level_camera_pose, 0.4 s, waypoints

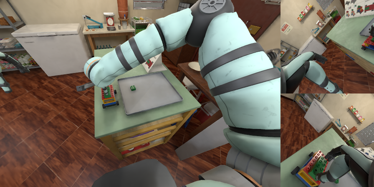R -160 345 336, -3 100 5, -31 -6 95, 48, tips 13 9 105, 18 69 106, 3 71 106. L -384 205 233, 0 100 0, 28 0 -96, 81, tips 13 10 103, 18 -89 104, 3 -89 105. Base. Head -17 41. Camera 482, 3 74 67, 100 -4 0
R460586334497600505469494595048t500500500i500500500m500500500 L404551308500600500528500404081t500500500i500500500m500500500 B500500500 E500500

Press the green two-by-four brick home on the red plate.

R468570327499600501469499595081t500480498i500519499m500519499
